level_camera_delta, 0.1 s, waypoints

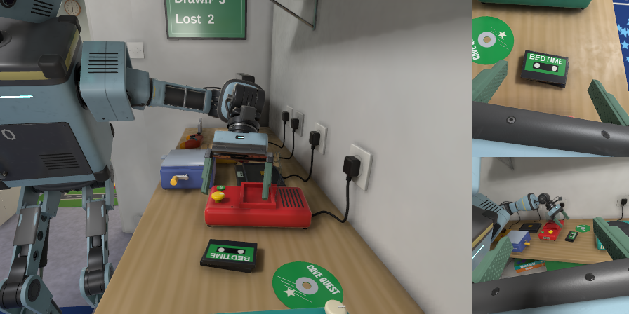R -593 -58 342, 95 7 32, 32 -8 -94, 110. L -2 238 476, -13 76 -64, -98 -1 18, 110. Camera 366, 0 33 94, 100 0 0

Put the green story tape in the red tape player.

R500500500 L507531494511496496500
